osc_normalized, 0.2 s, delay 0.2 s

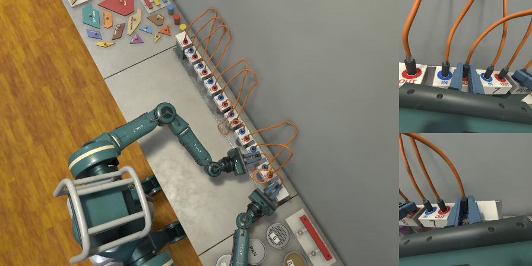R 639 -186 152, 96 26 -8, 26 -97 0, 12. L 634 -35 153, 97 -19 -12, -19 -98 2, 12. Base. Camera 235 -139 1429, 17 23 -96, 88 -48 4

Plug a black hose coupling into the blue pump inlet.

[-0.002, 0.000, 0.050, 0.009, -0.007, -0.001, 0.57, -0.002, 0.000, 0.050, 0.000, -0.005, 0.000, 0.57, 0.000, 0.000, 0.000]
